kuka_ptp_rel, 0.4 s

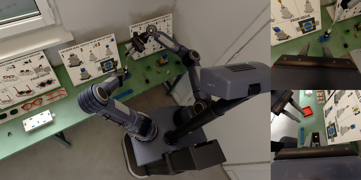R joints 5 83 82 52 125 -78 -59, 573 131 1023, -18 70 -70, 97 25 0, 21. L joints 50 22 47 131 57 -18 87, 469 235 965, 66 -14 -74, -21 -98 0, 42. Torso joints 535. Base. Camera -127 377 1949, 40 -22 -89, -26 -96 11

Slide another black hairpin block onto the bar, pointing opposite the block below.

R: PTP_REL {A1 1.15, A2 1.75, A3 -0.74, A4 1.09, A5 -0.78, A6 1.62, A7 -0.89}
R: GRIP(0.0)
L: PTP_REL {A1 -0.04, A2 -0.04, A3 -0.03, A4 -0.01, A5 0.07, A6 0.04, A7 -0.04}
